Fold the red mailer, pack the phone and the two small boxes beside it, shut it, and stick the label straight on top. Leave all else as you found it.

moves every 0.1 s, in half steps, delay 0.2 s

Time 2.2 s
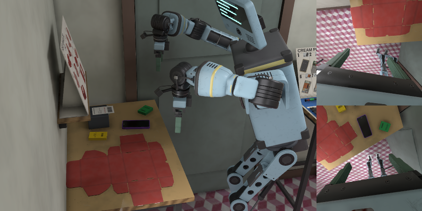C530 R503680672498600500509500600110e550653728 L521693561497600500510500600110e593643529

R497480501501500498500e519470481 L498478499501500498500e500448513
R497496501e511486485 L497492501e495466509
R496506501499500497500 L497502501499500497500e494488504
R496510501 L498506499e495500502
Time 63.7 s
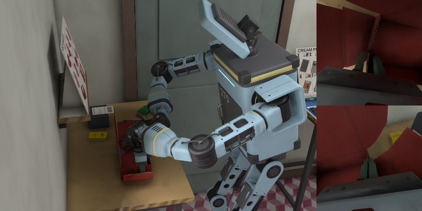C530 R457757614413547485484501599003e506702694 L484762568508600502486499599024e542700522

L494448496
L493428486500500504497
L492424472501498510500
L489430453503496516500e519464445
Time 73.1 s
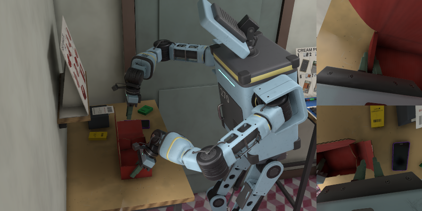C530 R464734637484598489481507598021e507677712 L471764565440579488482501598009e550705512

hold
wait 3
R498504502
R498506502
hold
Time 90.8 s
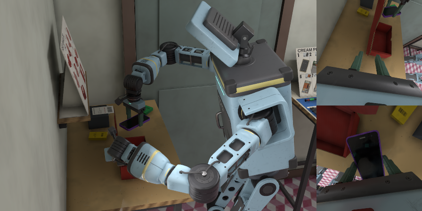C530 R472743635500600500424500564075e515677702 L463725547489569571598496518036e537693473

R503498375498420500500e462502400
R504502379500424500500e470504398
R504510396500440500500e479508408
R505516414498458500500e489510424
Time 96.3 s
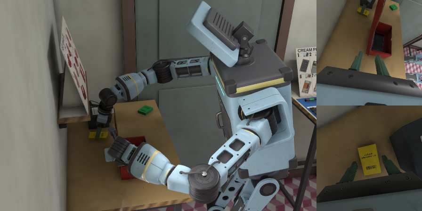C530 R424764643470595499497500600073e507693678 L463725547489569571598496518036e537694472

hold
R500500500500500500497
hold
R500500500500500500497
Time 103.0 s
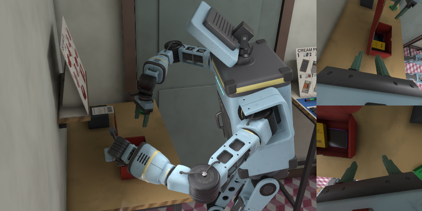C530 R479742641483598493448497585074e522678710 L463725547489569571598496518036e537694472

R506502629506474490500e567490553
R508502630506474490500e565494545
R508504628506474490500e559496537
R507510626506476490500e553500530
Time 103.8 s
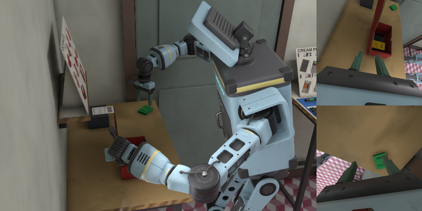C530 R481746694498600498421500561074e548675731 L463725547489569571598496518036e537693472

R505534552
R500516525502498500500
R500506508
hold
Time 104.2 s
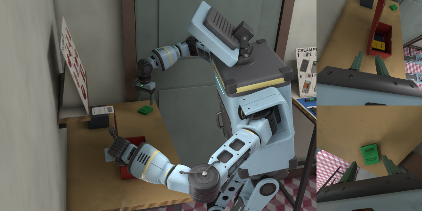C530 R482754709500600500417500557074e552678733 L463725547489569571598496518036e537694472

hold
hold
R498532500
R500562500
R502566501
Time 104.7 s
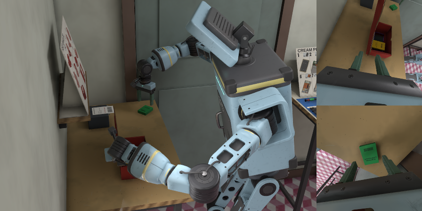C530 R482755709500600500417500556074e552678733 L463725547489569571598496518036e537694472

R500546502
R500524500
hold
hold
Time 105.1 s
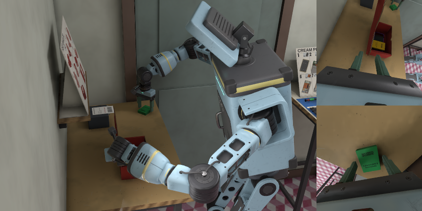C530 R482766710500600500417500556074e550681732 L463725547489569571598496518036e537694472

R500500500500500500497
hold
R500500500500500500497
hold
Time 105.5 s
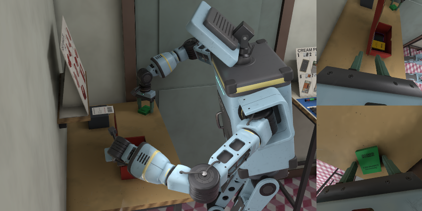C530 R482767709500600500417500556071e550682731 L463725547489569571598496518036e537693472

R500500500500500500497
hold
R500500500500500500497
hold
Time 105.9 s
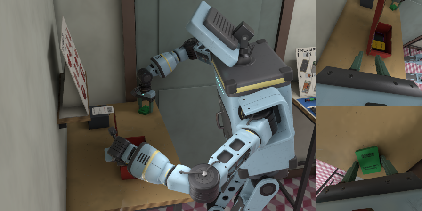C530 R482767709500600500417500556065e550682731 L463725547489569571598496518036e537694472

R500500500500500500497
hold
R500500500500500500497
hold
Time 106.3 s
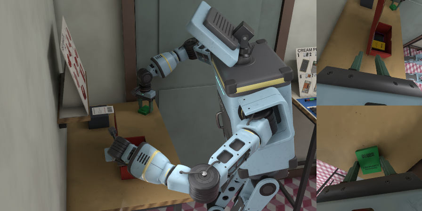C530 R482768709500600500417500556059e550682731 L463725547489569571598496518036e537694472

R500500500500500500497
hold
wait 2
R500460500
R500418498
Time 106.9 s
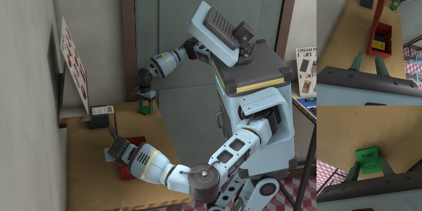C530 R482768709500600500417500556055e550682731 L463725547489569571598496518036e537694472

R497390488500504500500e517466510
R495392470500508500500e505468505
R489424431500514500500e482480492
R486464394500522500500e453492479
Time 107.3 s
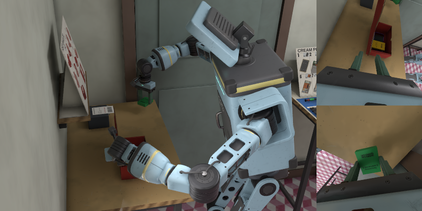C530 R482750708500600500418500558055e553678733 L463725547489569571598496518036e537694472

R483488374500526500500
R484500372501528498500
R482498372500528500500
R484500372500530500500
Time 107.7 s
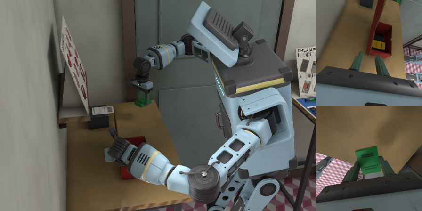C530 R479742685500600500429500570055e544675729 L463725547489569571598496518036e537694472

R484500372500530500500e426500436
R484500370500528500500e426498428
R482498371500528502500e428500419
R484502372500528500500e431506414
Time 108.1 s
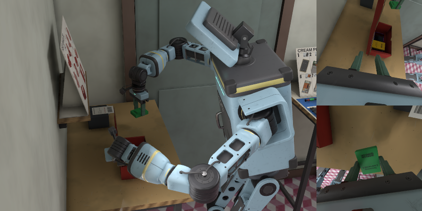C530 R477742661500600500443500582055e528676717 L463725547489569571598496518036e537694472

R482498372498528500500e438504409
R485500374500528500500e444506403
R486500378500526502500e452504401
R491508385500524502500e461510403
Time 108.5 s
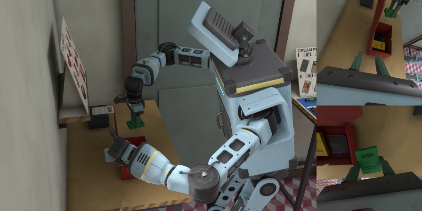C530 R473742630500600500464500593055e514677699 L463725547489569571598496518036e537694472

R497512400499520502500e473512416
R502516417498514500500e482512428
R503514448498508500500
R502508475
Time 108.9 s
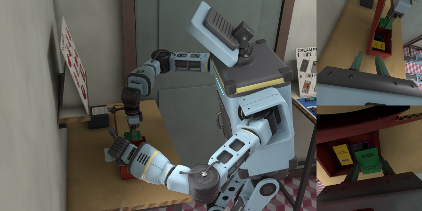C530 R472744607500600500480500598055e505678678 L463725547489569571598496518036e537694472

R500502492
hold
hold
R498532500
R496564501500502500500
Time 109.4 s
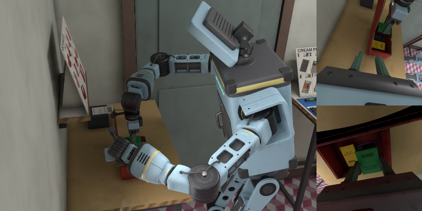C530 R472745601500600500482500598055e504680671 L463725547489569571598496518036e537694472

R498576500
R496564501
R498550500
R500532500500500500509
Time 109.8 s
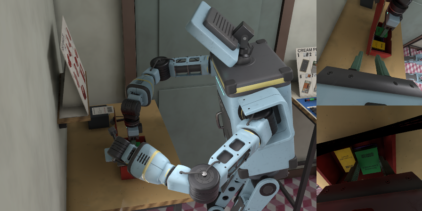C530 R472754601500600500483500599055e504686670 L463725547489569571598496518036e537694472

R502516500
hold
hold
hold
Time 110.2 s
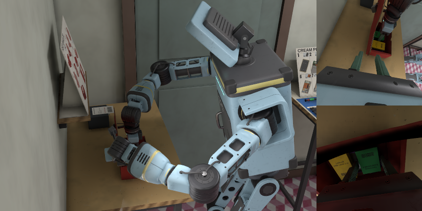C530 R471764601500600500483500599064e505690669 L463725547489569571598496518036e537694472

hold
R499456502500498502500e496468507
R494412508497492503497e496446524
R483402529487476507500
R476426553478458512497
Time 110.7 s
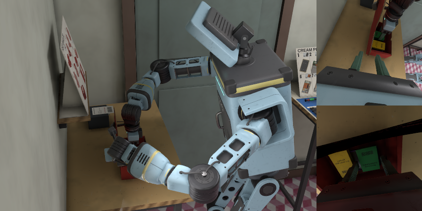C530 R471758601499600500482500598063e505688669 L463725547489569571598496518036e537694472

R470444568473448515500
R467456572471446518497
R466462570471444518500
R468464568471444518497
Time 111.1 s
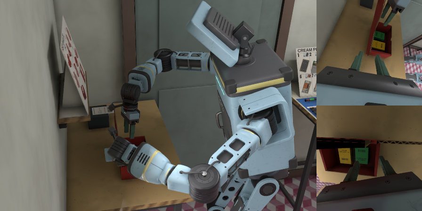C530 R466742613492598482452512587055e508680686 L463725547489569571598496518036e537694472

R466466560471444518500
R468468552471442518497e529510542
R469470533470442520500e516512521
R470472518470444520497
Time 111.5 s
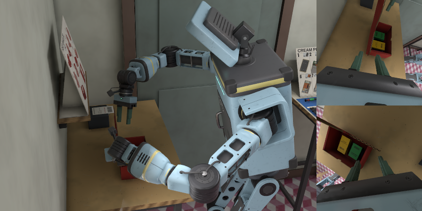C530 R458734627492591459420519557049e517682703 L463725547489569571598496518036e537693472

R471474507472442520500
R474476503472442520497
R475478498471446518500
R477480500475454517497
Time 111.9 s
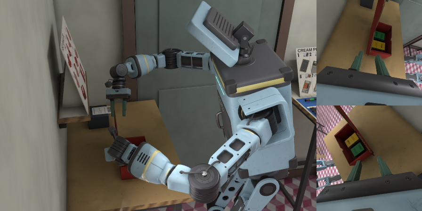C530 R453729631500581441403515520046e518686704 L463725547489569571598497518036e537693472

R485486500485468512500
R494494500493484506497
R498498499497494503500
hold
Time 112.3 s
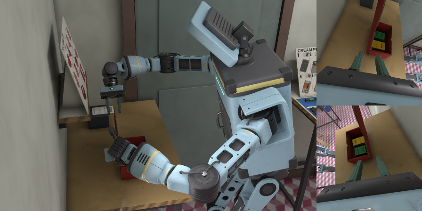C530 R448725631514570430401505486040e514689696 L463725547489569571598496518036e537694472

hold
R501514487502500500493 L500514515500500500494
R503528472502498500500 L499528529
R507536463 L499536535
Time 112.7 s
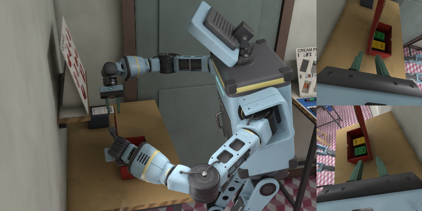C530 R448725631514569429402503483031e513689695 L463725547489569571598497518036e537694472

R506534466500498500500e497512486 L496532534
R506534466500498500500e494510485 L496532534
R506532467e496512483 L498530532
R505520478 L499520519
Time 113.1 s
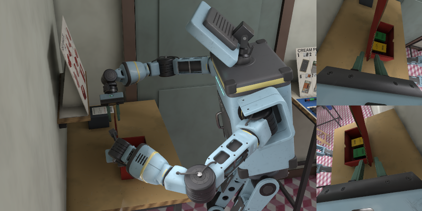C530 R449732623516570430402504481030e512692692 L462732555489569571598496518030e535697476

hold
hold
R500500500500500500470 L500500500500500500470
hold
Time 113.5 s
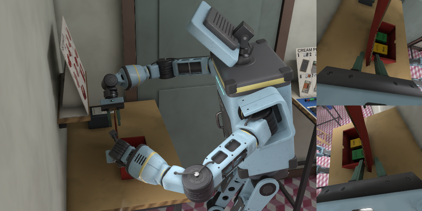C530 R450735620516570430402504481030e512693689 L462735558489569571598496518030e533699478

hold
hold
hold
hold
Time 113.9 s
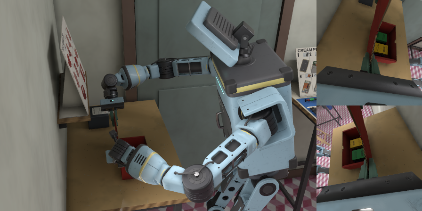C530 R450735619516570430402504481002e512693689 L462735558489569571598496518002e533699478

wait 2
R506502500502524500505 L507500502498476500505
R513502501502548500500 L513500503498452499500
R519502501502558501500 L518500508498444499500
R518502499504558499500 L517502508498444499500e523500476
R514504498504556499500e532478552 L513500511498446499500e517524494
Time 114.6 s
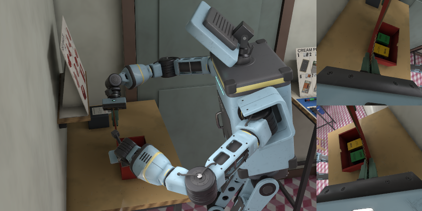C530 R451735620504570429400503498002e516694697 L463735558477570568594497535002e537698474

R512504497504552499500e522472538 L511500512498448499500e510538508
R511504495504550499500 L509500512498448499500e501536518
R513504493504548499500e509494512 L505502511498450499500e490530525
R513504493503548497500e507522502 L503500512497452497500e482526534
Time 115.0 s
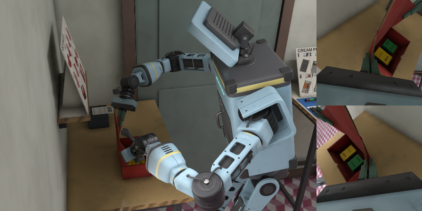C530 R454735619478571433406503534002e523690710 L466735560455571555576497565002e541702472

R512504489503550497500e503542489 L502500514497450497500e474528544
R509506487504556499500e494542477 L502500516498444499500e465532558
R509506485502558501500 L502502518499440502500e462534571
R511508485501560506500 L505502519498440507500
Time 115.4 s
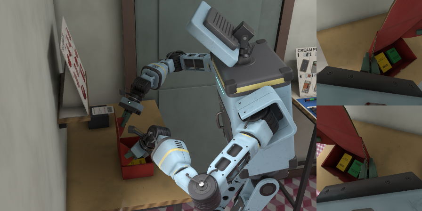C530 R457735618452571449428502570002e526693711 L467735562437571530541498591002e538708478

R511508485500560508500 L503502520498442509500
R510508483497558513500 L503504520499442513500
R513512486493550522500 L509508518500452523500
R518518489492538533500 L515514517499464535500e497530554
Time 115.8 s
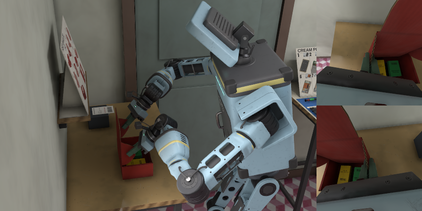C530 R459735615431568475466500594002e522702702 L469735565427568498497500600002e531716495

R521524495489522546500 L520518514495480547500e507528529
R524528498491508554500e537554501 L523524509493494553500e517528510
R521530503495492555500e542540520 L524526504487510553500e522520488
R518530506503480553500e543524532 L521526501479522549500e518508475
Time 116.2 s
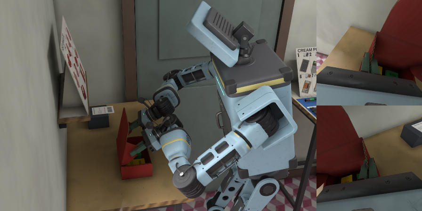C530 R463737614412548494495504600002e523714694 L472738568416548474469496595002e530722507

R514524505508480539500 L515520500484520533500
L507508502491510515500
R501506498 L501502504
L501500504500502500500
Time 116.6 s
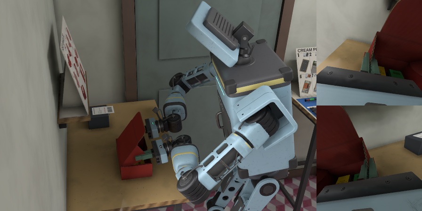C530 R467742615402513484484503599002e532720699 L476743568403513480479499598002e534725503

L501500504500502500518
hold
hold
hold
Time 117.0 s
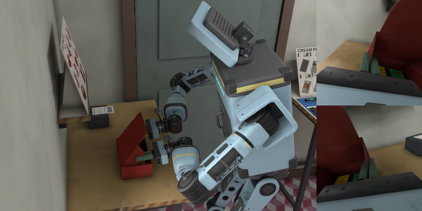C530 R467743615402512483483502599002e532720700 L476743569403512480480499598012e534725503

hold
L523498502
L560492509e534538506
L577490493e565556488
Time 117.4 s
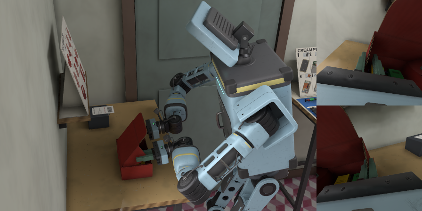C530 R467743615402512483483502598002e532720700 L477743569403512481480499598020e534725503

L571490463500500498500e582552458
L528482448491512488500e562512428
L479472450479530472500e518458407
L448464459472540462500e484416405
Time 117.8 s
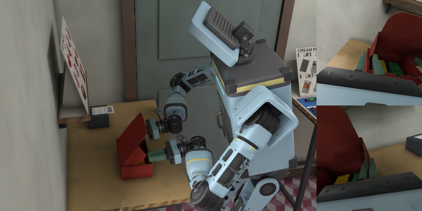C530 R467743615402512482483502598002e532720699 L491741565403515482482500598020e545734500

L443464471471540458500e481416424
L450458482471540458500e487434448
L463460493471542458500e486454470
L474456503471542458500e473460492
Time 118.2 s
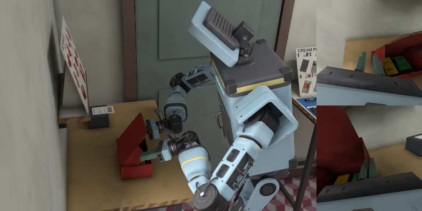C530 R467743615402512483483502598002e532720700 L481733557408540503512521597020e546721481

L482452511470542456500e452446506
L489450515468542456500
L491450515468544455500
L489454521470544454540
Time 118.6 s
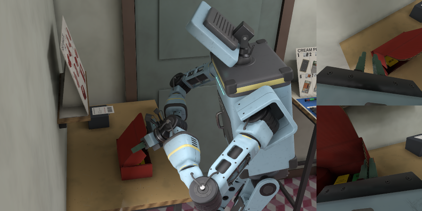C530 R467743615402512483483502598002e532720699 L476724557425565516544530584020e540711478

L485462539470544454540
L483476562470542456536
L480490585469542458500
L479500594471540460500e436434632
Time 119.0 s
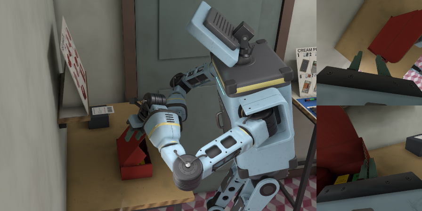C530 R467743615402512483483502598002e532720699 L473714565461591517581524554048e525695487

L478502590474536463500e452426630
L479500573478528470500e470430617
L487502547485518481500e486456582
L491500523494508491500
